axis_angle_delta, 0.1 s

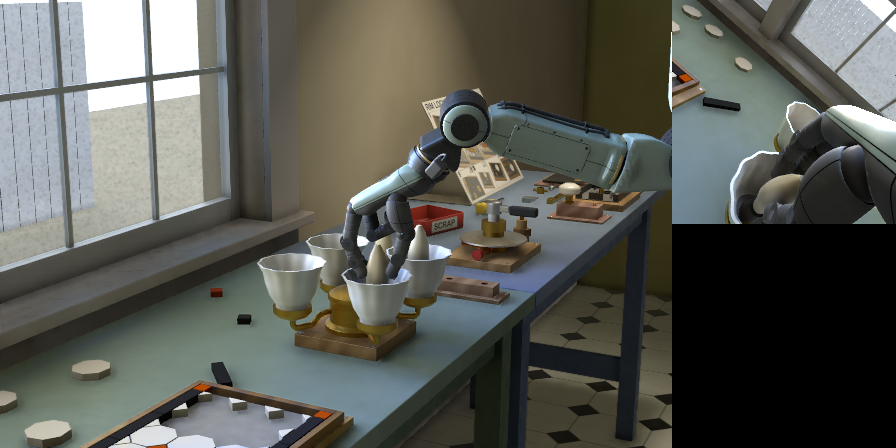R 508 -81 955, 0 0 -100, 88 -47 0, 24, tips 20 35 148, 31 78 149, 8 78 150, -13 51 67. Base. Camera 712 1388 1377, -9 -97 -23, -100 10 0

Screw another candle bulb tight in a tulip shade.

position: 0.0 0.0 0.0; rotation: -0.01 0.02 -1.00 14.3; gripper: 0.9; thumb: 0.2 2.3 -0.8; index: -0.2 -1.1 -0.3; middle: -0.1 -1.3 -0.5; ring: 0.0 0.0 0.0
base: 0.0 0.0 0.0
